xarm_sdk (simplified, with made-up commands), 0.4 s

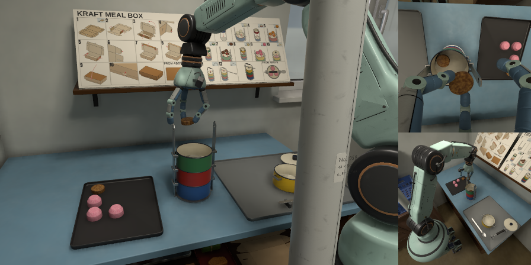R 474 209 284, -9 10 -99, 51 86 4, 64, tips 0 -26 146, 56 32 147, -26 16 148. Base. Camera -277 431 545, 88 -31 -37, -32 -95 3
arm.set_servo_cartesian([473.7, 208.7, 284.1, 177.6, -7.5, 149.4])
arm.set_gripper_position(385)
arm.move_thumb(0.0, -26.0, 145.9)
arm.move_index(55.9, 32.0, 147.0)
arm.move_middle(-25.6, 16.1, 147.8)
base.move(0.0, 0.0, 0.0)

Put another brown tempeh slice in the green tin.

arm.set_servo_cartesian([472.8, 206.7, 203.1, 177.6, -8.1, 149.4])
arm.set_gripper_position(298)
arm.move_thumb(0.0, -23.2, 145.0)
arm.move_index(55.7, 32.0, 147.0)
arm.move_middle(-23.0, 12.7, 146.7)
